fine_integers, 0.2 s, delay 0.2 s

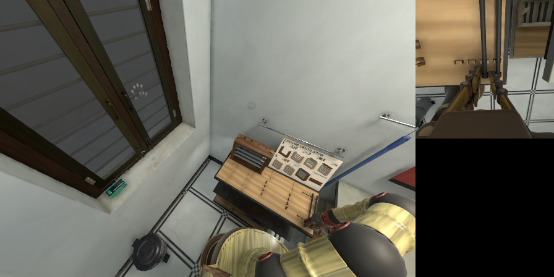R 352 -437 44, 0 0 -100, -35 -94 0, 21. Base. Camera 52 201 1158, 62 15 -77, 22 -97 0
35181,-43702,4417,30878,-5566,15,2124,0,0,0

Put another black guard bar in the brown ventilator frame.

35159,-43727,4428,30875,-5569,23,1125,5,12,1
